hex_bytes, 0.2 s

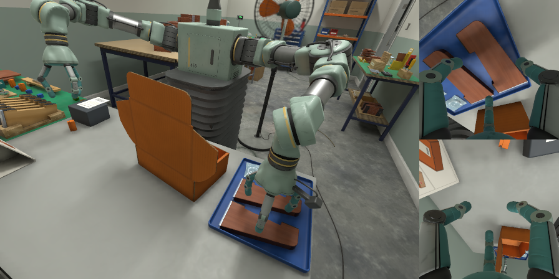R -470 278 662, 7 97 -25, 91 4 42, 73, tips 0 -45 147, 38 22 147, -38 22 147. L 173 406 324, 1 100 0, -44 0 -90, 105, tips 0 61 147, 52 -30 147, -52 -30 147. Base. Camera 476, 4 55 84, 100 -8 0

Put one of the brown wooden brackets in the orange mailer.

8008008008008008007B580080080080080080080080080080180893E80080080041E800800800800800800800800800800800800
